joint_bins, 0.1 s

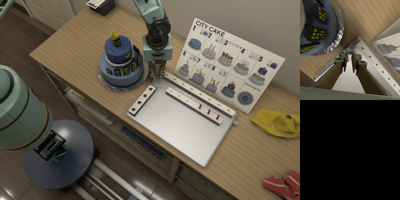R joints 40 46 115 0 19 -80, 559 -448 76, 0 0 -100, 63 -77 0, 14. Torso joints 220. Base. Camera 18 -824 1044, 37 30 -88, 58 -81 -3

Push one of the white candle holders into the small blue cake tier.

127 120 129 128 136 124 16 128 128 128 128
